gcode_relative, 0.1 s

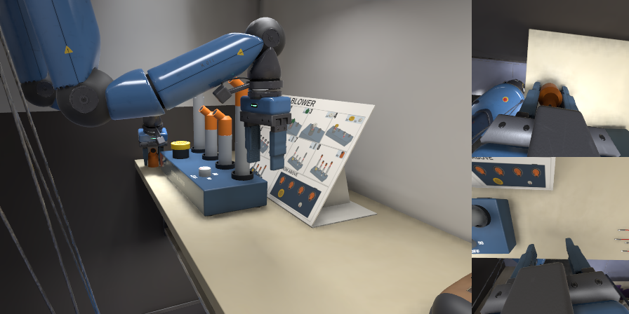R 434 -360 167, 3 -1 -100, -1 -100 1, 60. L 476 297 21, 10 33 -94, 95 -31 0, 41. Base. Camera 2 -846 330, 58 78 -24, 80 -60 1

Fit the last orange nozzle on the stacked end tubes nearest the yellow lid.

T2 G91 G1 X0.0 Y0.0 Z0.0 A0.0 B0.0 C0.0 S31.9
